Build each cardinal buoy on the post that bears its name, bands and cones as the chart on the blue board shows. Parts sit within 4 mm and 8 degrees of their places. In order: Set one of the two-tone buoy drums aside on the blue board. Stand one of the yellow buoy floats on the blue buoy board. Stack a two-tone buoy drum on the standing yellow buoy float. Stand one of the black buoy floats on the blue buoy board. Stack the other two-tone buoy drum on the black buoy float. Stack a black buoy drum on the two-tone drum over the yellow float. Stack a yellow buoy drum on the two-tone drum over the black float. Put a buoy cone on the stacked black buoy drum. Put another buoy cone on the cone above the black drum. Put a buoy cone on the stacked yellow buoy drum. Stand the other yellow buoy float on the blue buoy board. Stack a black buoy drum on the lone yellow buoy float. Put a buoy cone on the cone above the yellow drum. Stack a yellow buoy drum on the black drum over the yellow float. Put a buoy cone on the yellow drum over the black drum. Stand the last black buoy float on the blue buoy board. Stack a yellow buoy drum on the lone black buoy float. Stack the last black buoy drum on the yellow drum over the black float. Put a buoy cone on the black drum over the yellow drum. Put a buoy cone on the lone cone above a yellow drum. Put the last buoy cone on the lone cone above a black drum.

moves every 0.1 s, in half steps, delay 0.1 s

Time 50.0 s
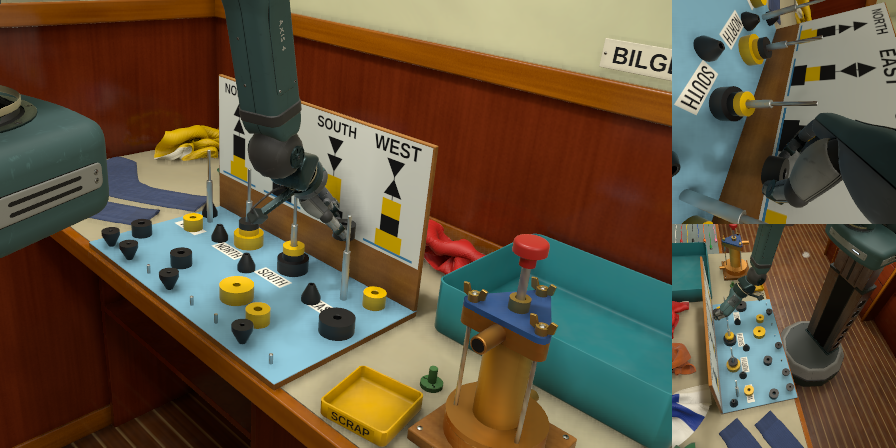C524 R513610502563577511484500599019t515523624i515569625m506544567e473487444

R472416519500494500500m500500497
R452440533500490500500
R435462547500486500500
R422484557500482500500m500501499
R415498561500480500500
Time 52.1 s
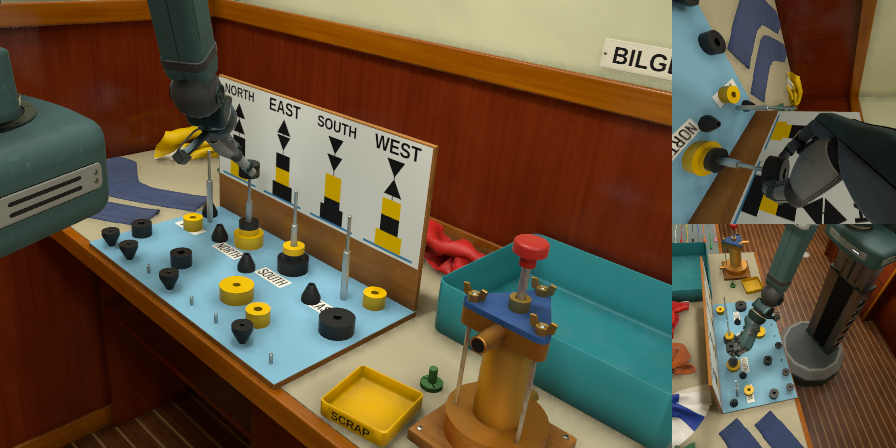C524 R470602533556577530453500588019t515523624i515569625m506545563e448482452

R500556500
R499544498
R499542498
R499546498
R498542501
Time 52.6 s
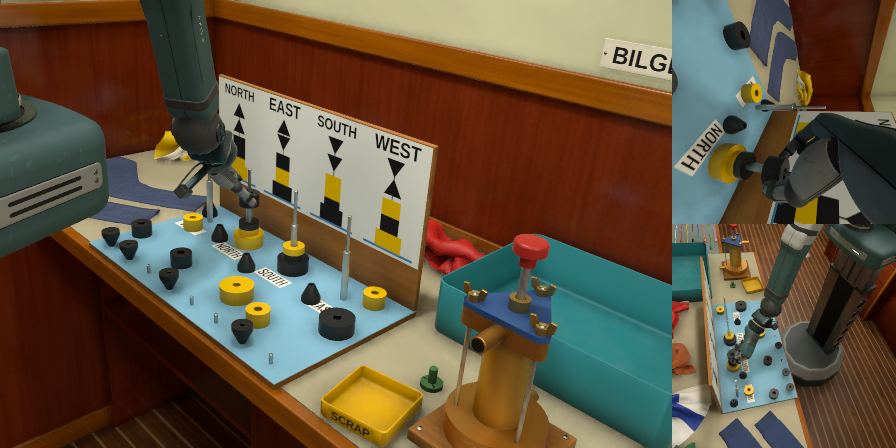C524 R470616533557577530453500588019t515523624i515569625m506545563e448494455

R498534501t500509498i501492498
R500520500t500503500i501497500
R500510500t500499500i500501500
Rt501497500i500503500
Rt501495500i500505500
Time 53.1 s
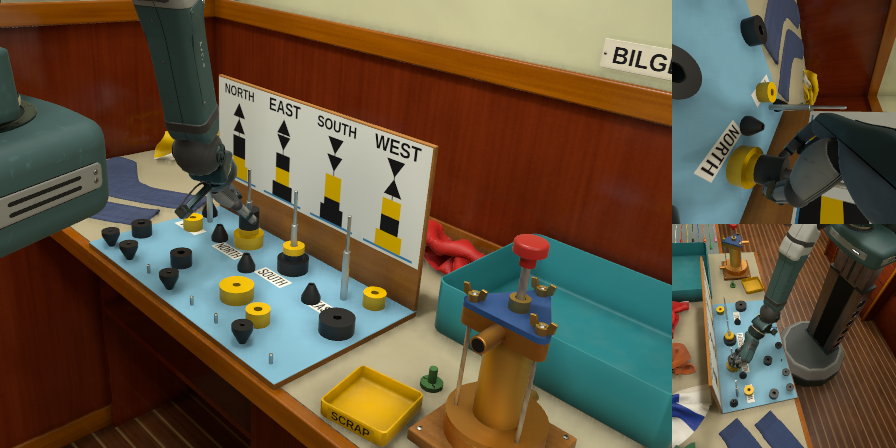C524 R470623533557577530453500588021t515522625i515570625m506545563e449501456

Rt501494500i500507500m500499505
Rt500496500i500505500m500500506
Rm500500506
R499496498m500500506
R493480497500498500500m500499505
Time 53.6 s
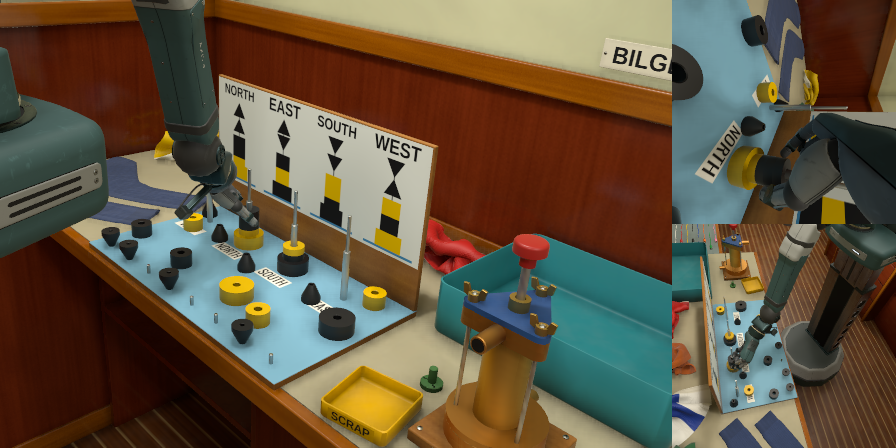C524 R470624533557577530453500588030t515516625i515577625m506544569e449501456

R484466493t500501500
R461470486501492497500m500500502
R439486488502486496500
R424508513504482495500
R420524541505480492500
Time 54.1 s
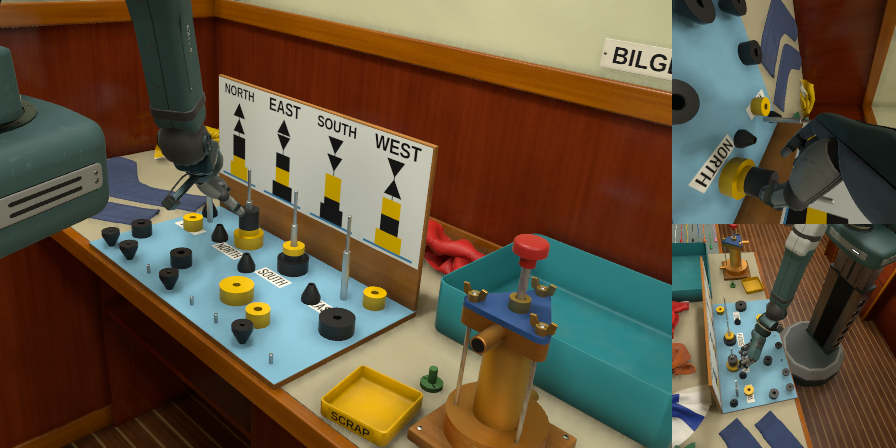C524 R462618531556576534448500585029t515516625i515577625m506543574e445495456

R426536559505480492500
R432536562504484495500
R445528552503488498500
R459520537503492498500
R478510518
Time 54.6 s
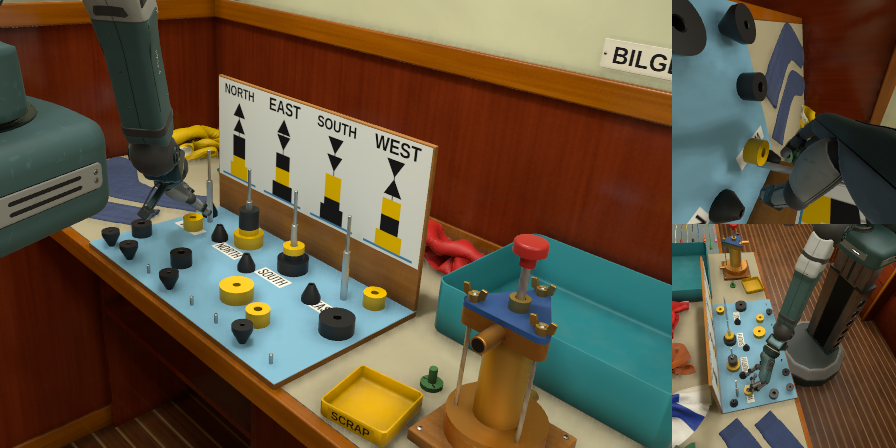C524 R445625545554571545436500577029t515517625i515578625m506544574e435508458

R490502506500498500500
hold
hold
R500516500
R500532500
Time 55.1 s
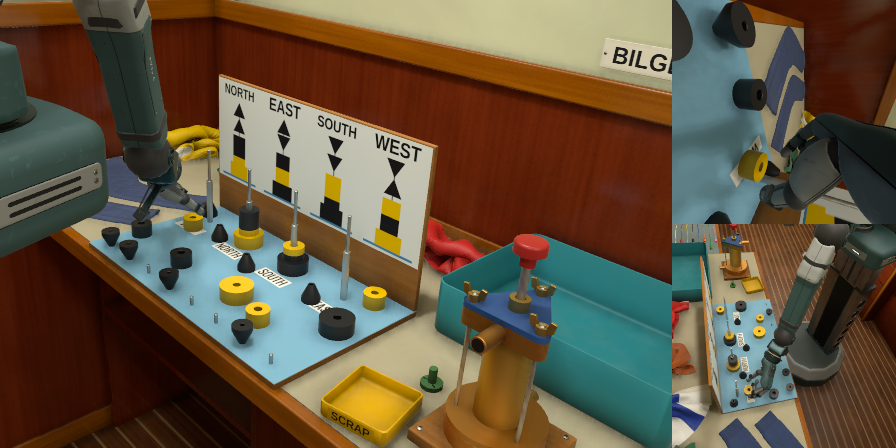C524 R442627547553571546434500575029t515517625i515578625m506544574e433511458

R500538500
R500530500t500505500i501495500
R499520498
R499510498t500505500i500495500
Rt500505500i500496500
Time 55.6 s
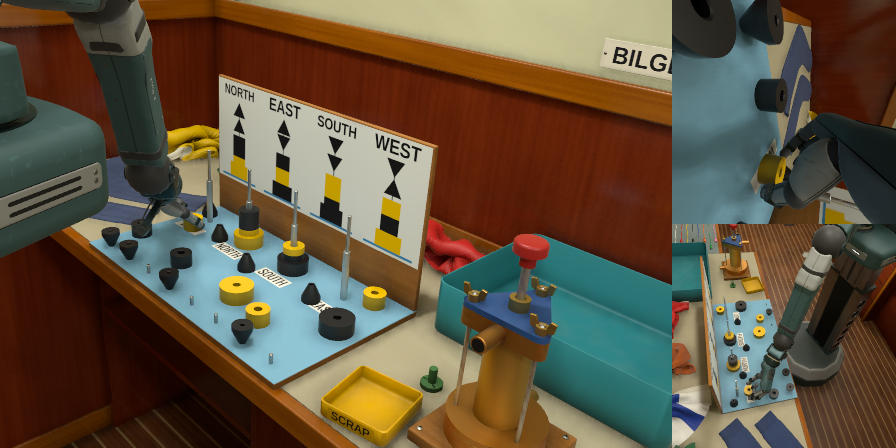C524 R442634547553571546434500575024t515520625i516574625m506544574e433518458

Ri500496500
Rt500501500i500499500
Rt500504499i500495499m500500499
Rt501509498i501491498m500500497
Rt501512497i501489497
R500496500i501489498m500500497
R504478495502500499500t500512498i501488498m500500497
